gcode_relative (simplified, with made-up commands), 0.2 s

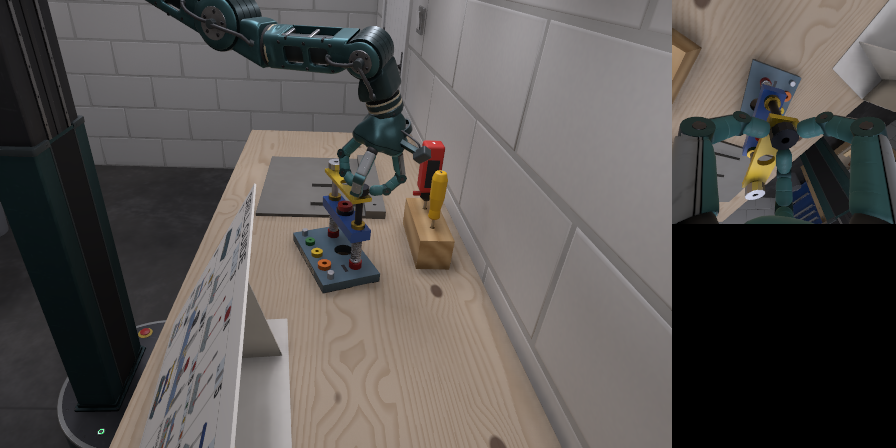R 587 -276 184, -29 -5 -96, -94 -16 30, 33, tips 0 -26 135, 21 12 135, -21 12 135. Base. Camera 500 -1008 547, 6 86 -51, 100 -4 4

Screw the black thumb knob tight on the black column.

G91 G1 X0.2 Y-1.4 Z0.6 A-0.3 B0.3 C25.0 S37.5
